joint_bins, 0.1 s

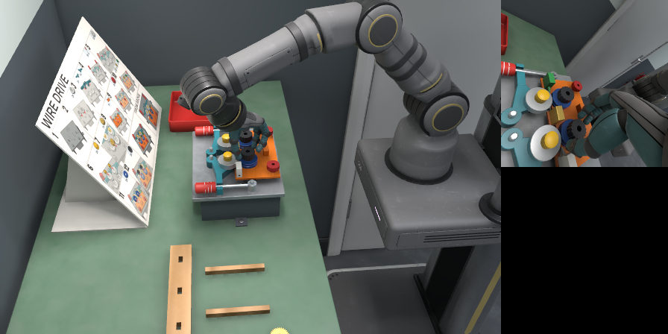R joints -7 35 10 74 -17 106 162, 449 45 942, 0 0 -100, -82 -58 0, 34, tips 12 16 105, 20 63 105, 6 63 105. Torso joints 482. Base. Camera 507 832 1583, -6 -75 -66, -100 8 0

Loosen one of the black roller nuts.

128 128 128 128 128 128 128 107 128 128 128 128 128 128 128 128 128 128 128 128 128
